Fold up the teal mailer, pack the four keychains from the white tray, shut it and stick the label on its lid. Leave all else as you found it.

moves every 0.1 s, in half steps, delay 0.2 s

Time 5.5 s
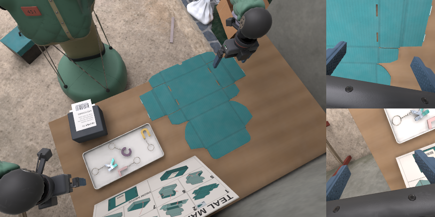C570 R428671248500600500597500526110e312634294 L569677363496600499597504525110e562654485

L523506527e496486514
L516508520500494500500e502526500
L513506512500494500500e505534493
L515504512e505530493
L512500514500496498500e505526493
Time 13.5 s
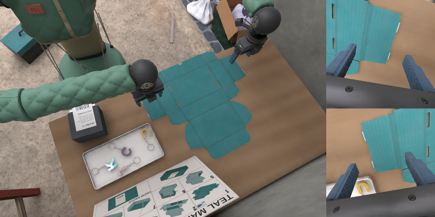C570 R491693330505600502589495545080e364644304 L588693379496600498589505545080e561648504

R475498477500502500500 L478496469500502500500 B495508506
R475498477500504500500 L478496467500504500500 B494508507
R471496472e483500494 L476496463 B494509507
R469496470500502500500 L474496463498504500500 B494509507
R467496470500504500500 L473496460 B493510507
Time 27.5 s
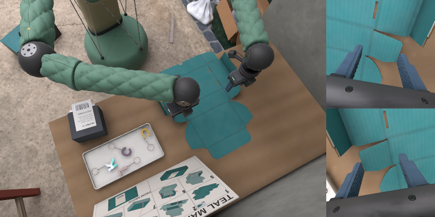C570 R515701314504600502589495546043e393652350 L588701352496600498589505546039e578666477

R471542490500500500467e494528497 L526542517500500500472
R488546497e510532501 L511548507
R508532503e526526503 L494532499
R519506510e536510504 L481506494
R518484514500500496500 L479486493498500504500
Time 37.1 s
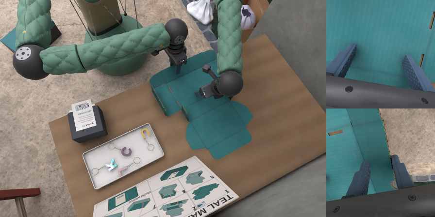C570 R519703370506599488454514588037e392654350 L551710349483593532589500546079e563656458

R518472472494500497500
R518480470493500495500e512490501
R520488466491500495500
R521496464489500495500
R521506464487500492500
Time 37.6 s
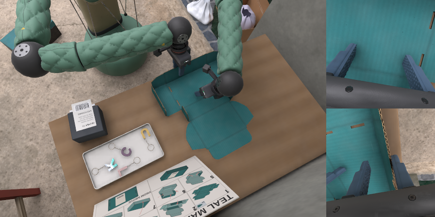C570 R522697363509598483454519587036e394649350 L551710349483593532589500546079e563654458

R521512462485500492500
R521520464487500492500
R518528468487500494500
R516534472489500495500
R513540479
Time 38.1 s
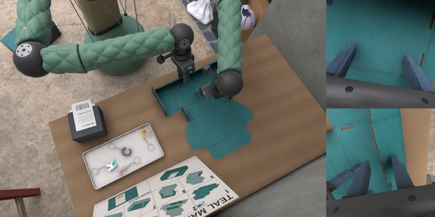C570 R527701354515595472455531584036e395651350 L551710349483593532589500546079e563655458

R510544485e512524501
R508550485e510526499
R508550487e508528501
R506550487e508526501
R505540489
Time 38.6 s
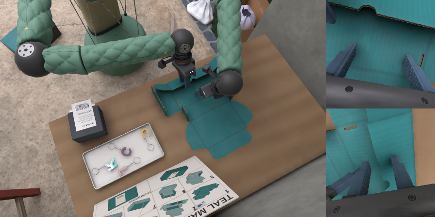C570 R528704352516594471455533583035e396653350 L551710349484593532589500546079e562656458

R505506489
R505462491
R505422493
R502404498e504458502
R500436504e504472502
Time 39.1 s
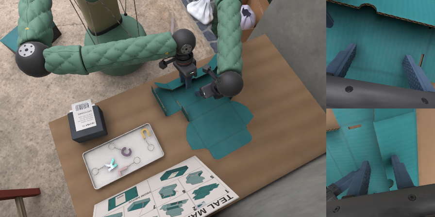C570 R529695350515594471456533583036e396649351 L551710349483593533589500546079e562655458

R500472504e506488503
Re508508501
hold
hold
hold
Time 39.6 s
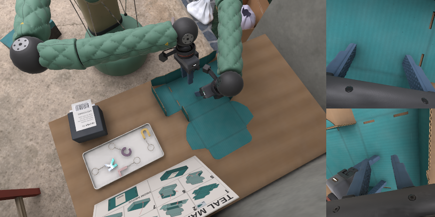C570 R529689350516594470456534583036e396645351 L551710349483593533589500546079e563655458

hold
R478498517506500501509
R451498534514500504500
R428496547521500507500e453510492
R416496558525498509500
R410496561527498509500
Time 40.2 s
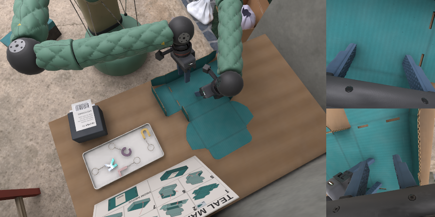C570 R520689357514597478455526586045e388646349 L551710349483593532589500546079e563655458

R410502561527500509500
R427528549525500509500
R449556536523498507500e464542498
R473568519
R490562503506500503500
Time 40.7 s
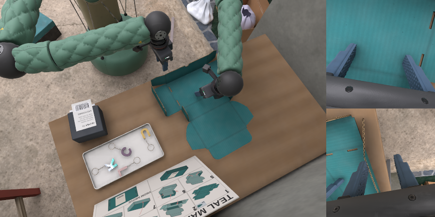C570 R501692369508600499453505588045e373652348 L551710349483593532589500546079e563656458

R494536483
R490514467
R489498460
R495496457
R505498458
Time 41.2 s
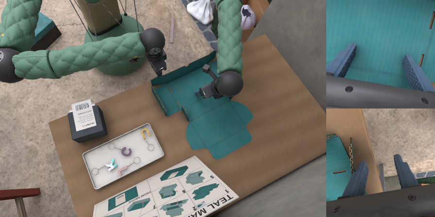C570 R497703364506600503453500588044e369657348 L551710349483593532589500546079e563656458

R517500462e516502500
R528498467e532498500
R535498474
R538498485
R545498493
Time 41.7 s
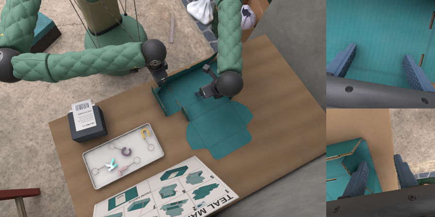C570 R501703355506600504453499588043e373656348 L551710349483593532588500547079e563656458

R544500505
R538500515
R530496522
R527496524
R530496522
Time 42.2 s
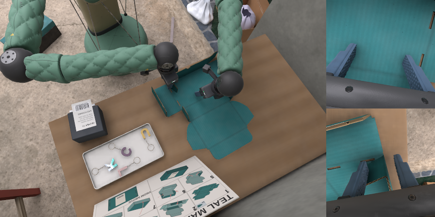C570 R510704355506600503453500588045e382657348 L551710349483593532588500547079e563656458

R532498518
R523498511
R507498505
hold
hold
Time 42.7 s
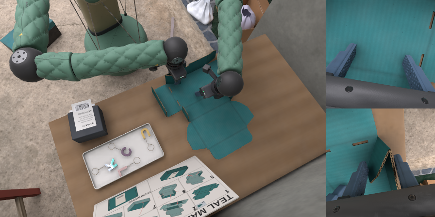C570 R517703359506600503453500588045e388657349 L551710349483593532588500547079e563656458

hold
R500498504500500500460e508498501
R499498506500500500460e508498501
R499498506500500500460e508502501
R500498504500500500463e508508501
